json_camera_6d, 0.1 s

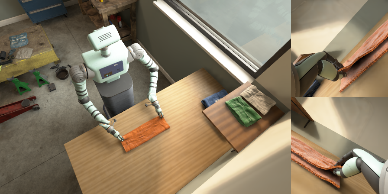R -191 351 1296, 60 64 48, 40 28 -87, 4, tips 11 30 105, 17 45 105, 4 48 106. L 137 182 1402, 30 86 41, -40 -28 87, 5, tips 13 -29 105, 19 -45 106, 3 -49 105. Base. Camera 1342, 3 -48 -88
{"right": {"position": [-0.191, 0.351, 1.296], "rotation": [0.690, -0.718, 0.089, 0.402, 0.277, -0.873], "gripper": 0.004, "thumb": [0.011, 0.030, 0.105], "index": [0.017, 0.045, 0.105], "middle": [0.004, 0.048, 0.106]}, "left": {"position": [0.137, 0.182, 1.402], "rotation": [-0.864, 0.428, -0.264, -0.404, -0.279, 0.871], "gripper": 0.005, "thumb": [0.013, -0.029, 0.105], "index": [0.019, -0.045, 0.106], "middle": [0.003, -0.049, 0.105]}, "base": [0.000, 0.000, 0.000]}

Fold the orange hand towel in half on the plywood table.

{"right": {"position": [-0.191, 0.350, 1.295], "rotation": [0.690, -0.718, 0.089, 0.401, 0.278, -0.873], "gripper": 0.044, "thumb": [0.013, 0.009, 0.104], "index": [0.018, 0.069, 0.104], "middle": [0.004, 0.067, 0.105]}, "left": {"position": [0.138, 0.181, 1.399], "rotation": [-0.864, 0.429, -0.264, -0.405, -0.279, 0.871], "gripper": 0.044, "thumb": [0.013, -0.009, 0.104], "index": [0.018, -0.069, 0.104], "middle": [0.004, -0.068, 0.104]}, "base": [0.000, 0.000, 0.000]}
